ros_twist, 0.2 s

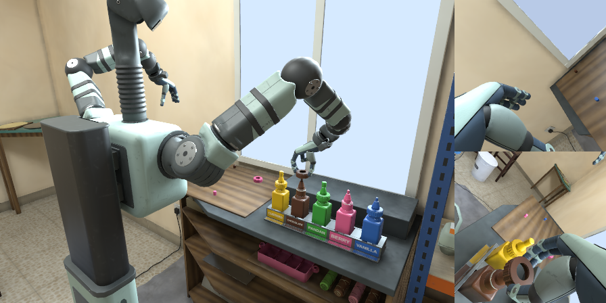R 485 -281 209, 0 1 -100, 5 100 1, 36, tips 14 14 105, 20 63 105, 5 62 105, -9 36 47. L 441 330 394, 0 0 -100, -99 -17 0, 81, tips 13 10 103, 18 -89 104, 3 -89 105, -11 -90 102. Base. Camera -377 -681 593, 72 61 -32, 64 -77 -2

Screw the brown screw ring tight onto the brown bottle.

right_twist: {linear: {x: 0.002, y: -0.002, z: -0.009}, angular: {x: -0.04, y: -0.01, z: 0.04}}
right_gripper: {position: 0.020}
right_thumb: {thumb_x: -0.005, thumb_y: 0.000, thumb_z: 0.001}
right_index: {index_x: 0.000, index_y: 0.000, index_z: 0.000}
right_middle: {middle_x: 0.000, middle_y: 0.000, middle_z: 0.000}
right_ring: {ring_x: 0.000, ring_y: 0.000, ring_z: 0.000}
left_twist: {linear: {x: 0.002, y: 0.001, z: -0.001}, angular: {x: 0.00, y: 0.00, z: 0.00}}
left_gripper: {position: 0.081}
left_thumb: {thumb_x: 0.000, thumb_y: 0.000, thumb_z: 0.000}
left_index: {index_x: 0.000, index_y: 0.000, index_z: 0.000}
left_middle: {middle_x: 0.000, middle_y: 0.000, middle_z: 0.000}
left_ring: {ring_x: 0.000, ring_y: 0.000, ring_z: 0.000}
cmd_vel: {linear: {x: 0.000, y: 0.000}, angular: {z: 0.00}}
